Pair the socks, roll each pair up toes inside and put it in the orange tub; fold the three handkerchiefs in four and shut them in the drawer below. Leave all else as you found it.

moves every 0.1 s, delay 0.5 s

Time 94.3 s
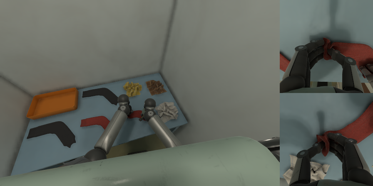C555 R518705333499600501422499563008t500487644i523512646m500513646r477513646e556640254 L475704341499600500597501524008t500513644i523485647m500487646r477486646e453636255 E491554

Rt500514495i500493498m500493498r500493498 Lr500501500
Rt500518491i500490496m500490496r500490496 Lt500500501m500501500
Rt500515493i500492497m500491497 Lt500494498i500504499m500505499r500505499
Rt500510496i500495499m500492498r500495499 Lt500487495i500507498m500508497r500508497
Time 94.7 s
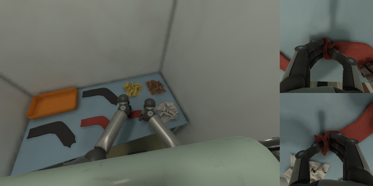C555 R518705333500600501422499563014t500484644i523516646m500516646r477516646e556640254 L475704341499600500597501524014t500516645i523485647m500484647r477484647e453636255 E491554

Rt500506498i500500501m500493499r500499501 Lt500484493i500509497m500509497r500509497
Rt500504498r500501501 Lt500489496i500506498
Rt500502499i500502501m500495499r500502501 L500499499t500495498i500502499m500504499r500502499
Rt500500501i500503501m500496499r500503501 Lt500498500i500499501r500500501
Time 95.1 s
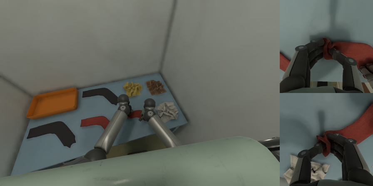C555 R518705333500600501422499563000t500494641i523508643m500512645r477508644e556640254 L475704341499600500597501524014t500516645i523485647m500485647r477485647e453636255 E491554

Rt500499501i500503502m500497500r500503502 L499500499t500500501m500503499r500499501
Rt500498502i500503502m500498500r500503502 L499501499t500501501i500498501m500502500r500498501
Rt500498501 Lt500501501
Rt500498501 Lt500502501
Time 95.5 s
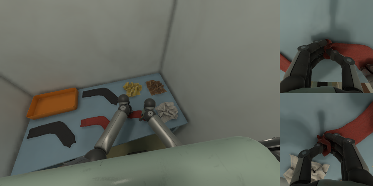C555 R518705333500600501422499563001t500493642i523507644m500512646r477507644e556640254 L475704341499600500597501524001t500508642i523493644m500489646r477493644e453636255 E491554

Li500499501r500499501
Lt500501500
Rt500498501m500499500 L500500499t500499500
Rt500501502i500498501m500497501r500498501 Lt500494498i500504499m500505499r500504499
R500500499t500502501i500497501m500496500r500496501 Lt500485493i500508496m500510496r500508496
Rt500503501i500497501m500495500 Lt500479488i500512495m500514494r500512495
Rt500505500i500495500m500494499r500495500 Lt500479488m500515494
R501501499t500505500i500495500r500494500
R501501499t500501500i500494500m500498499r500494500 L500501499
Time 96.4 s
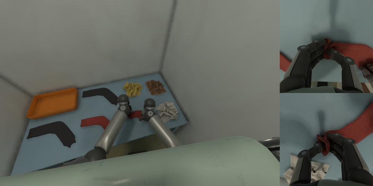C555 R518705333500600501422499563003t500490644i523509646m500511646r477510646e556640254 L475704341499600500597501524003t500510643i523491646m500489646r477491646e453636255 E491554

Rt500506498i500497499m500494498r500497499 Li500503499m500518493r500503499
R500500499t500516492i500493496m500488495r500493496
Rt500525486i500489494m500483493r500488493 L499500499
Rt500527483i500488493m500481491r500488493
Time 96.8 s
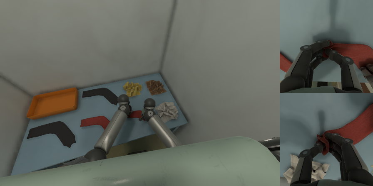C555 R518705333500600501422499563001t500491646i523506647m500510648r477505647e556640254 L475704341499600500597501524000t500505642i523501642m500488647r477501642e453636255 E491554

Rt500526484i500491496m500480492r500491495 Lt500482490
Lm500519493
Ri500497499
R500501500 Li500501500r500501500
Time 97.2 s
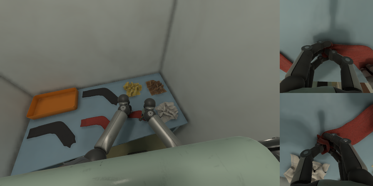C555 R518705333500600501422499563000t500493645i523501645m500511648r477500646e556640254 L475704341499600500597501524000t500504642i523503641m500487647r477504641e453636255 E491554

Lt500483489i500502500m500520492
Lt500483489
Lm500521492
Lt500482489r500501500
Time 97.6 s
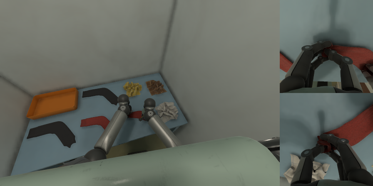C555 R518705333500600501422499563000t500496645i523493642m500513648r477493642e556640254 L475704341499600500597501524000t500503642i523504641m500486648r477505641e453636255 E491554

hold
R500499499 L500500499
R500497499 L500497499
R500493499 L500493499
R500489499 L500489499i500502499m500523491r500501500
R500487499m500477491r500497499 L500487499
R499486499 L500486499
R500485499 L500485500r500501499
R500486500 L500485500m500524490
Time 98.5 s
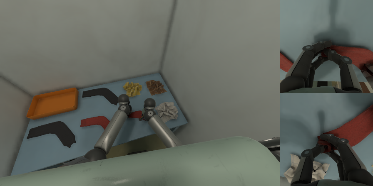C555 R518704333500600501422499563000t500496644i523493642m500514649r477493642e556640254 L475703341499600500597501524000t500501641i523505641m500485649r477506641e453636255 E491554

R500486500 L500485500
R500485499 L500485499
R500486498 L500486499
R500487498 L500488499
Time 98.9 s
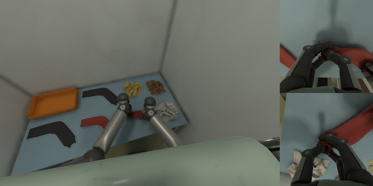C555 R518699333500600501422499563000t500497644i523492642m500515649r477491641e559640256 L475698340499600500597501524000t500498640i523506641m500484649r477506641e451636255 E491554

R500490499 L499490499
R500493500499500500500m500476490 L499492499
R500495500 L500495499
R499497499
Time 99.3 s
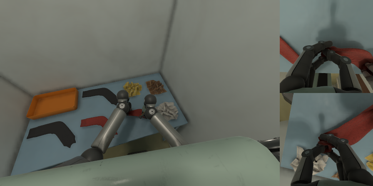C555 R518693333500600501422499563000t500497644i523492642m500515649r477490641e563639258 L476692340499600500597501524000t500498640i523506641m500484649r477507640e449636256 E491554

Ri500498499
hold
hold
hold
